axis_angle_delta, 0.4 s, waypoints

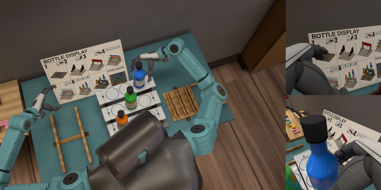R 495 -172 275, -43 53 -73, 82 57 -7, 87, tips 15 -7 125, 23 93 126, 4 98 126. L 495 249 271, -2 -65 -76, -100 2 0, 92, tips 18 -23 124, 24 -129 111, 4 -132 118. Base. Camera -76 54 1493, 35 -15 -93, -37 -93 1

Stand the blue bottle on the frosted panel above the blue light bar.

right position: 2.1 -3.9 4.8; rotation: -0.15 -0.42 -0.90 1.1; gripper: 8.9; thumb: 0.0 -0.1 0.0; index: -0.2 0.5 0.0; middle: 0.0 -0.1 0.0
left position: 0.0 0.0 0.0; gripper: 9.2; thumb: 0.0 0.0 0.0; middle: 0.0 0.0 0.0
base: 0.0 0.0 0.0
